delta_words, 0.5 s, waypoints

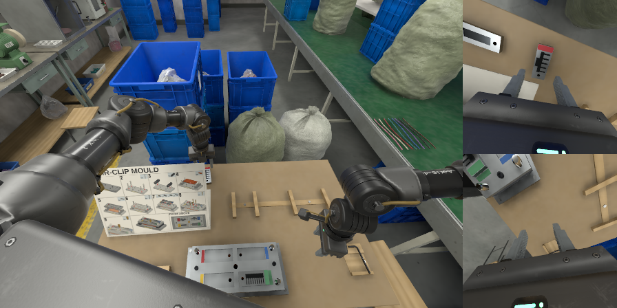R 273 616 169, 0 100 0, 20 0 98, 52. L -129 703 535, 0 100 -1, 99 0 16, 58. Base. Camera 800, 0 76 66, 100 0 0

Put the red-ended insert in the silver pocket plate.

R right 0 L right 3 down 76 away 3 tipaway 0 B500500500
